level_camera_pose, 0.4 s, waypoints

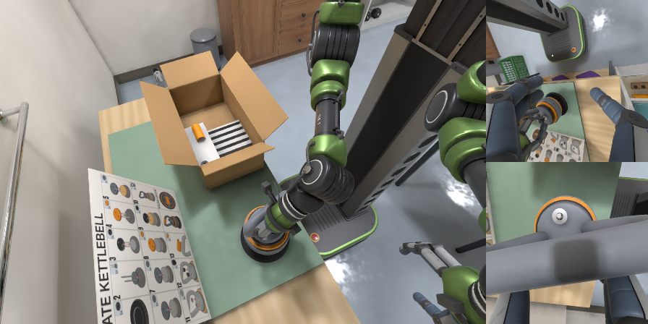R 52 609 200, -10 99 11, 83 2 56, 22, tips 0 -20 145, 12 18 147, -12 18 146. L 308 513 70, -3 90 43, 6 43 -90, 70, tips 0 44 145, 12 -43 147, -12 -43 147. Base. Camera 776, -4 83 55, 100 5 0
R513652300490599511583502556022t500500500i500500500m500500500 L577628267497590543506543410070t500500500i500500500m500500500 B500500500

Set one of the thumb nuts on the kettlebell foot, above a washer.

R516653301488598514585503553061t500475499i500522500m500522501 L577628268497590543506543410070
